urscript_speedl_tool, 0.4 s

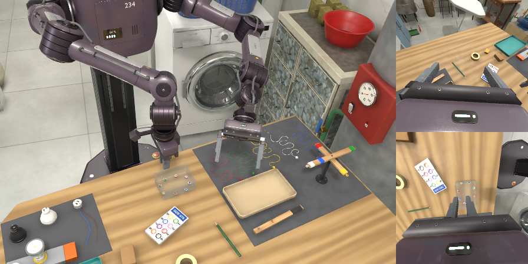R -60 888 775, 0 100 0, -42 0 91, 18. L 159 820 726, -15 52 -84, -98 0 17, 110. Camera 1850, 4 70 72, 100 -5 0

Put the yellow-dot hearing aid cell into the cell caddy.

speedl(in_tool([0.000, -0.001, 0.081, 0.00, 0.00, 0.00]), a=5) # right
rq_move(214) # right
speedl(in_tool([-0.065, 0.001, 0.042, 0.00, 0.00, 0.00]), a=5) # left
rq_move(0) # left
